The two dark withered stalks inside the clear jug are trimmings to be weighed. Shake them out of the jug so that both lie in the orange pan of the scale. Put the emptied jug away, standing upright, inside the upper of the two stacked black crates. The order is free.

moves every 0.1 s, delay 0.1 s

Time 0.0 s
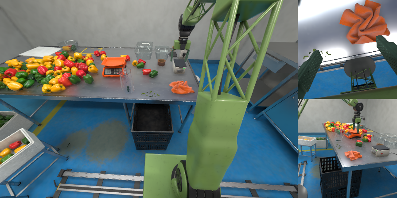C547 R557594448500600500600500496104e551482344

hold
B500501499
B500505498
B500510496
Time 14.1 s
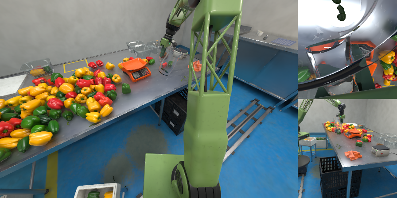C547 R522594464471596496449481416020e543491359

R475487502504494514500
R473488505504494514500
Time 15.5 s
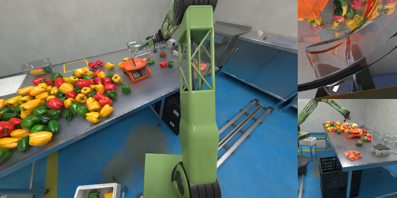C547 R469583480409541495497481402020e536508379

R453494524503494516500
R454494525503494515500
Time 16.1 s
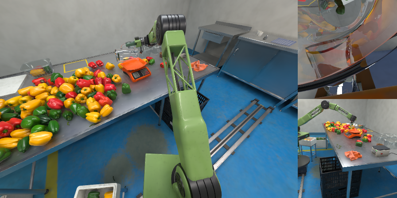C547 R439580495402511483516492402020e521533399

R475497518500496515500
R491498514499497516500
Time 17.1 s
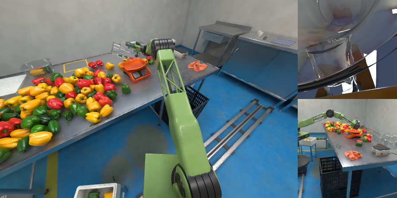C547 R439579507410462479523499403020e517561414

R498489499499500507500
R500491499499500507500
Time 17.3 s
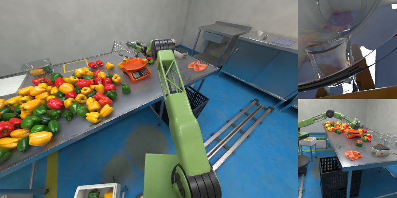C547 R441579507411459480523498403020e517561415

R511500502498500507500
R515503504498500506500
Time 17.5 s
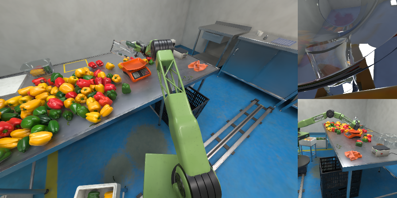C547 R440577507413455480523499403020e516562415

R506494501499501506500
R502488499499501507500
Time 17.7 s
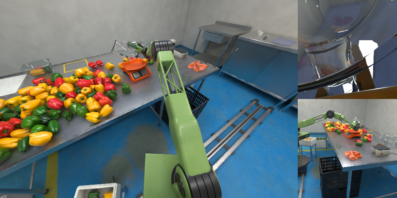C547 R444579508414452481523498403020e518563416

R510494502498500508500
R516501504498499506500
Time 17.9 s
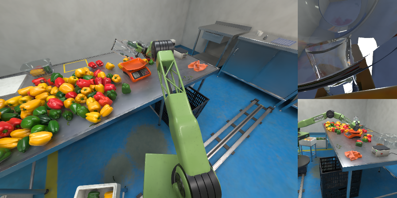C546 R444576508416449481522499403020e517563416

R510500502
hold
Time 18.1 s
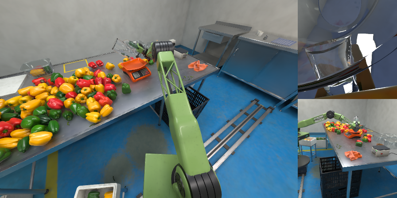C547 R448577509418446482523498403020e519565416

hold
R500497500500500504500
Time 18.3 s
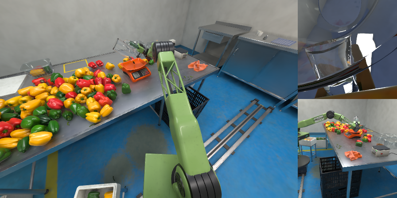C547 R448577509418446481523498403020e519565417

hold
R499498500500500504500
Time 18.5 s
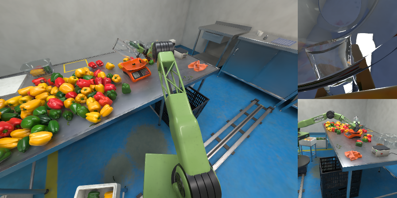C547 R448577509419445481523499403020e519565417

R500497499
hold
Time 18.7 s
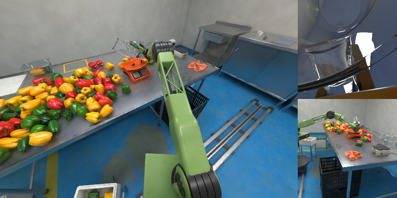C547 R448577509419444481523500403020e518566417

R503496497500500501500
R508494494501501499500
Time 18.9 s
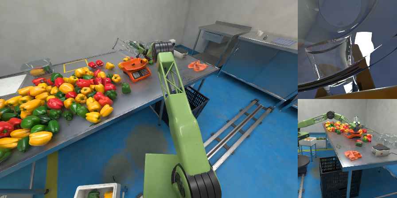C547 R448577509419444481523500403020e518566417

R518492489502501495500
R527491483503500490500
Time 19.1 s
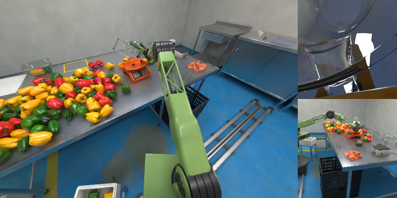C547 R450577508418446481523500403020e520563416

R534491479504500487500
R538492475505501486500
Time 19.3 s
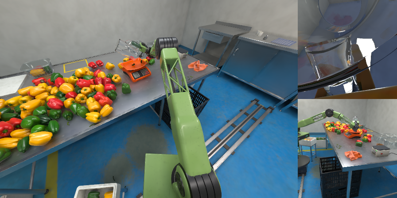C547 R455576505413454480522500403020e525556413

R540495473505501485500
R541498472505501485500
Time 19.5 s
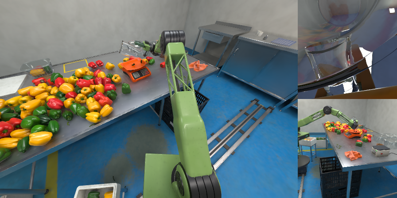C547 R463575499408466479522501402020e532546409

R541500473505500485500
R543502472505500485500
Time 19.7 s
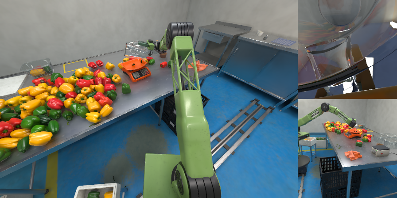C547 R472575494404480479521502402020e538537404

R543504472505500485500
R544504471505500485500
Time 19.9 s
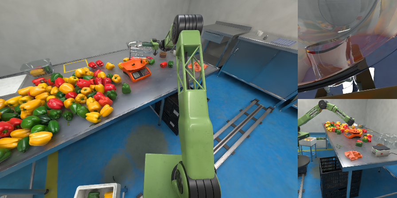C547 R481576488403493478522503402020e545529398

R545504471505500484500
R546504471505500484500
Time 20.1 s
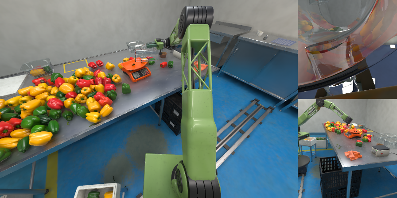C547 R490578482403507478522504402020e550521392

R547503471505499485500
R548504472505499486500
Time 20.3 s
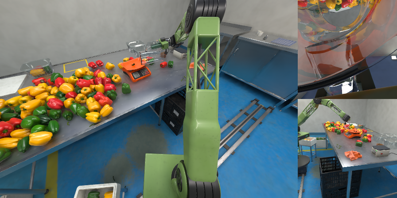C547 R500579476404521479522504403020e554514386

R548503472505500487500
R549502472506500487500
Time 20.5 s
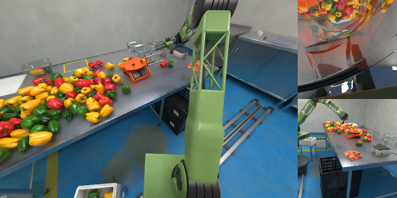C547 R510580469408532479523505403020e559508379

R549503472505499487500
R549503472505498488500
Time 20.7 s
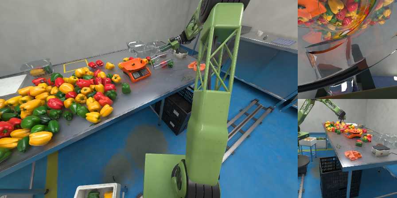C547 R521581464412543481524507403020e563503373

R549505473505498488500
R549507472505499488500
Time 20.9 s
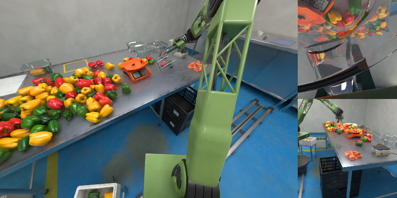C547 R531582458416552482525508404020e566498367

R548511473505499487500
R548516474505499486500
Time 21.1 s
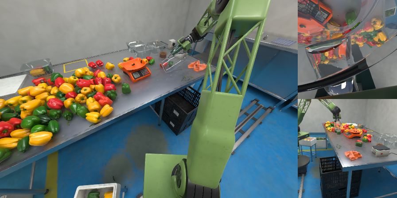C547 R542584452422560484527509404020e569494361

R547520476505498484500
R546524478504498483500
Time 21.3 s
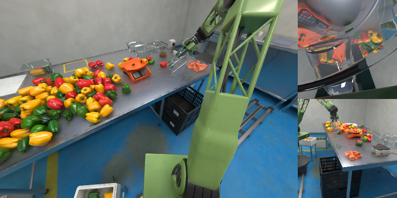C547 R552588446429569486528509405020e571491356

R543529482504498483500
R542533485504498482500
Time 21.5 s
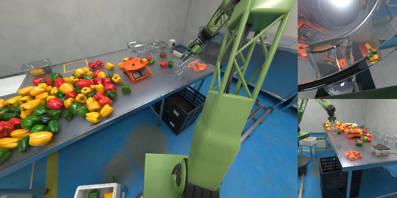C547 R562593441438578487531509405020e573489352

R541535487505498482500
R539536490505498482500
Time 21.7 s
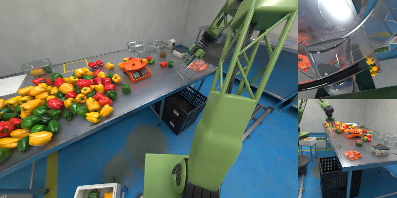C547 R571601438449585489533507406020e574488350

R538538492505497482500
R537539493506496482500
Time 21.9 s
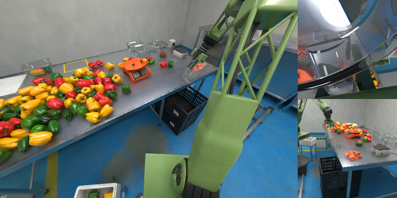C547 R579609436461592491535506407020e575488349

R536541494507495483500
R535543495506494484500
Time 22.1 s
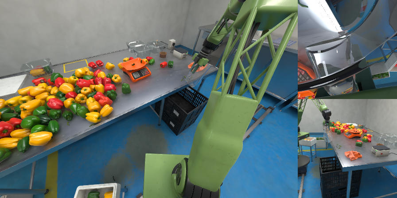C547 R587618434473596494539506408020e576488350

R532545498505494485500
R528546499504494486500
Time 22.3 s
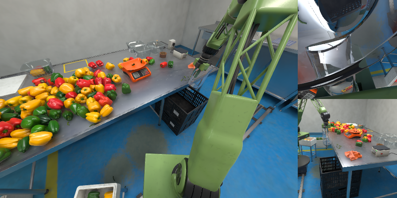C547 R594628433484599498543505410020e577489351

R524547501504495488500
R521548503503495490500
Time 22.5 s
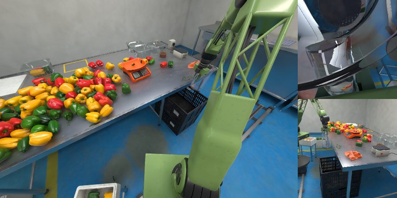C547 R601638433494600500547503412020e579492355

R516548504503495491500
R511546504503495493500
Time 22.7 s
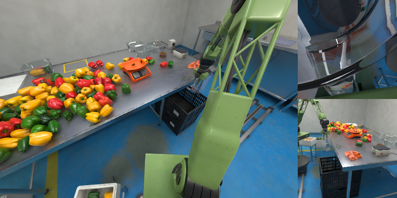C547 R605649434500600502551502414020e581497361

R506539502503496495500
R504528502502497496500
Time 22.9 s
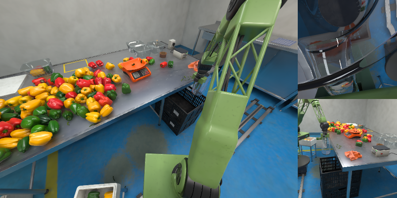C547 R608659434504600504554501416020e583502367

R502516501
hold
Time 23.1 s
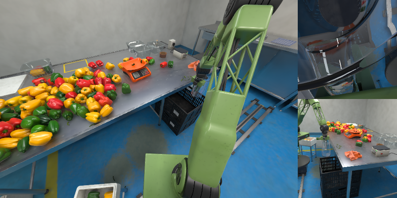C547 R608666435506600505556501417020e584506371

hold
hold
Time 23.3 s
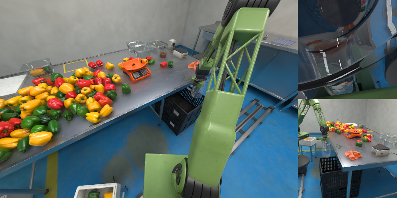C547 R609668435506600505556501417020e585507373

hold
R502505501503499496500
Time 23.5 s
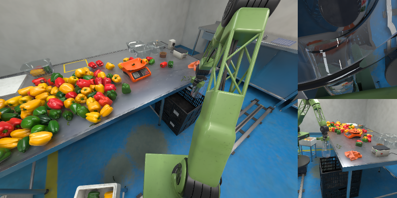C547 R609668435506600505556501417020e585507373

R503514502504498494500
R502526503503498494500
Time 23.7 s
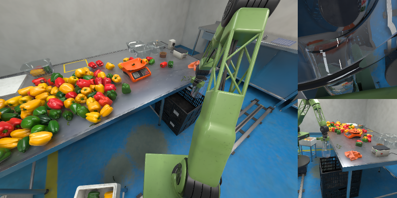C547 R609669435508599506557501418020e585508373

R501535504503498495500
R500543504504497497500
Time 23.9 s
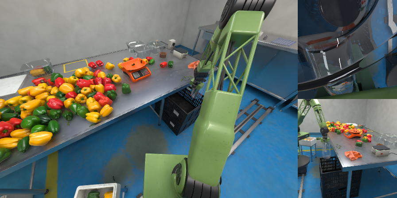C547 R609674436511599508558500419020e585511377

R499545503504497499500
R501539503503497499500
